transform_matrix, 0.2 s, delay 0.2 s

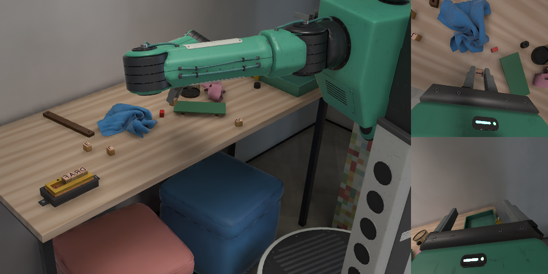R 634 -205 995, 96 27 -7, 26 -96 -14, 110. L 454 431 861, 33 19 -93, 51 -86 1, 21. Base. Camera -898 1063 1648, 74 -41 -53, -47 -88 4
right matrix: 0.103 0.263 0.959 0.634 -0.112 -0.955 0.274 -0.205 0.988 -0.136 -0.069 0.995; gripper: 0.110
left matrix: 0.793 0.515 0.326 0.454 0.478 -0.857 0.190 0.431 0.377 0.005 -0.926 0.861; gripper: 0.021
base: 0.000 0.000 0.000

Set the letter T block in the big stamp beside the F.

right matrix: 0.104 0.263 0.959 0.635 -0.112 -0.955 0.274 -0.205 0.988 -0.136 -0.069 0.995
left matrix: 0.612 0.748 0.257 0.421 0.693 -0.663 0.282 0.531 0.382 0.006 -0.924 0.864; gripper: 0.001
